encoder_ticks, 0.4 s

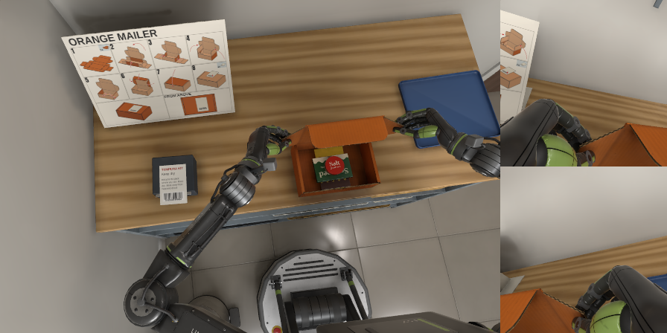R joints 88 63 -98 107 61 -19 94, 560 -158 176, 17 81 -57, 98 -19 1, 0, tips 15 40 124, 20 54 125, 5 53 125, -12 49 122, -27 51 109. L joints 69 61 -75 109 57 -29 91, 559 145 175, 18 -80 -58, -98 -21 -2, 0, tips 15 -40 124, 21 -54 125, 5 -53 125, -12 -51 122, -27 -51 109. Torso joints 437. Base. Camera 284 280 1026, 24 -4 -97, -11 -99 1
3045,2761,929,3265,2743,1834,3123,0,15,40,124,20,54,125,5,53,125,-12,49,122,-27,51,109,2834,2737,1195,3284,2700,1716,3081,0,15,-40,124,21,-54,125,5,-53,125,-12,-51,122,-27,-51,109,437,0,0,2048

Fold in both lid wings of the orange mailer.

2915,2756,1074,3367,2444,1658,3425,0,16,54,119,20,48,123,4,50,123,-12,47,121,-27,51,109,2749,2712,1277,3382,2441,1566,3347,0,16,-54,119,20,-46,123,4,-51,124,-12,-49,121,-27,-51,109,437,0,0,2048
